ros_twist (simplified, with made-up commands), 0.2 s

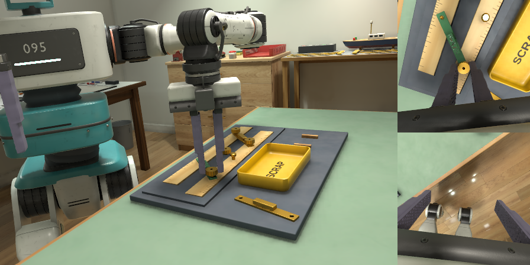R 484 -66 170, 0 0 -100, 0 -100 0, 128. L 434 309 48, 0 0 -100, 30 95 0, 24. Base. Camera 1011 135 307, -92 25 -30, 29 95 -10

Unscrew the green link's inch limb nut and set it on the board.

right_twist: {linear: {x: 0.000, y: 0.000, z: 0.000}, angular: {x: 0.00, y: 0.00, z: 0.00}}
right_gripper: {position: 0.128}
left_twist: {linear: {x: 0.000, y: 0.000, z: 0.000}, angular: {x: 0.00, y: 0.02, z: -0.01}}
left_gripper: {position: 0.000}
cmd_vel: {linear: {x: 0.000, y: 0.000}, angular: {z: 0.00}}
